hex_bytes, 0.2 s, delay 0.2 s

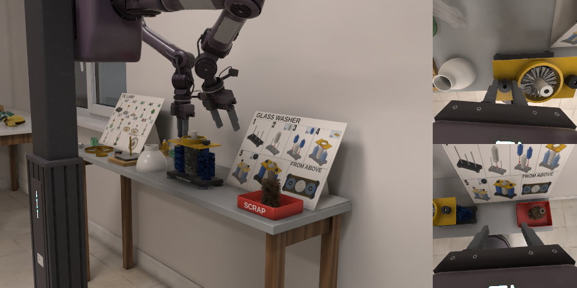R 37 225 1546, 33 90 28, 64 0 -77, 71. L -128 310 1871, 0 100 0, 52 0 -85, 29. Base. Camera 1221, 0 18 98, 100 -1 0

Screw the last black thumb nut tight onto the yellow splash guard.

8008008008008008005A9802804802805800D1ED5E800800800
